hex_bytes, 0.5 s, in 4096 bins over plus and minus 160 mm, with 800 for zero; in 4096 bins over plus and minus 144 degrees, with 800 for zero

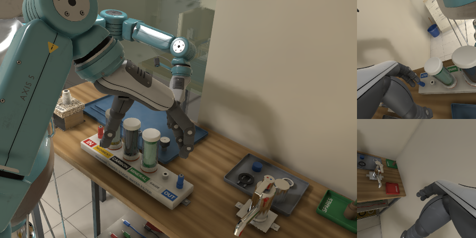R -20 305 404, 0 100 0, 100 0 2, 96, tips 15 -12 123, 21 106 124, 4 106 125. L 42 574 908, 4 100 2, 5 -2 100, 61, tips 15 -9 124, 24 -85 125, 6 -85 126. Base. Camera 771, 5 53 84, 99 -10 0

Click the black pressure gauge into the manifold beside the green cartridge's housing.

80080080080080080000080080080080080080080080080093EB19BE38108159265C9800800800800800800800800800800800800
